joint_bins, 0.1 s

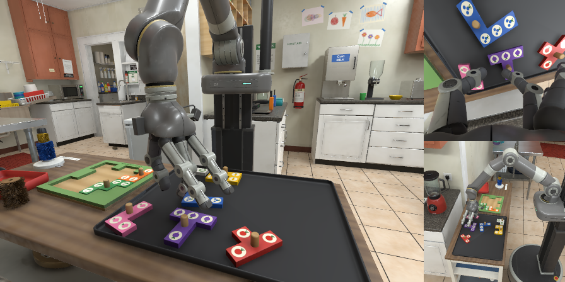R joints 4 51 2 91 -10 44 -79, 662 -18 89, 1 5 -100, 46 89 5, 32, tips 0 -29 176, 30 124 157, 0 26 178, -30 125 157. Torso joints 902. Base. Camera 1045 170 292, -94 -24 -25, -24 97 -3

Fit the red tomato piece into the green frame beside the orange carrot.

119 132 128 120 126 133 134 53 128 128 128 128 128 128 128 128 128 128 128 128 128 128 128 128
